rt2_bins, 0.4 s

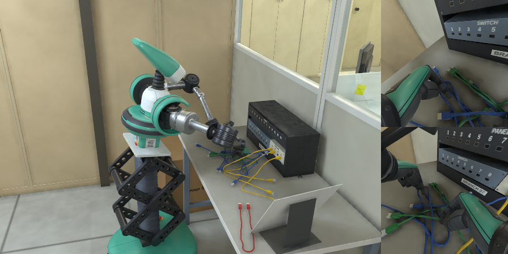R 459 -134 789, -15 47 -87, 94 35 3, 0, tips 15 39 124, 17 51 125, 6 44 68, -10 41 61, -22 40 55. L 485 -11 792, 26 -18 -95, -63 -78 -3, 0, tips 10 -62 117, 22 -26 113, 6 -52 69, -10 -43 56, -22 -42 51. Base. Camera -490 -1685 1776, 36 84 -41, 92 -40 0

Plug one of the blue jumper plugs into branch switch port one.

0 128 128 123 128 128 128 255 128 132 126 129 123 126 128 128 126 128 129 127 129 128 126 128 128 128 128 128 128 254 128 128 128 128 128 128 128 128 128 128 128 128 128 128 128 128 128 128
